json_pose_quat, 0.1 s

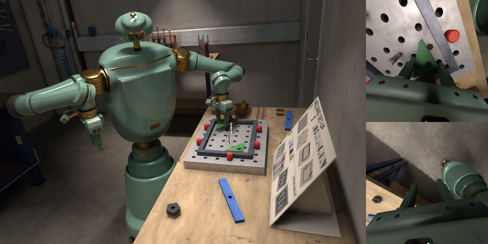R 366 -359 172, 1 0 -100, -100 1 -1, 50. L 410 238 70, 0 0 -100, -99 11 0, 56. Base. Camera 1358 -591 674, -77 49 -42, 57 81 -10
{"right": {"position": [0.366, -0.359, 0.172], "rotation": [0.003, -0.703, 0.711, -0.003], "gripper": 0.050}, "left": {"position": [0.410, 0.238, 0.070], "rotation": [0.002, 0.666, -0.746, 0.001], "gripper": 0.056}, "base": [0.000, 0.000, 0.000]}

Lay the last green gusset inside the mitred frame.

{"left": {"position": [0.411, 0.238, 0.066], "rotation": [0.002, 0.665, -0.746, 0.002], "gripper": 0.046}}
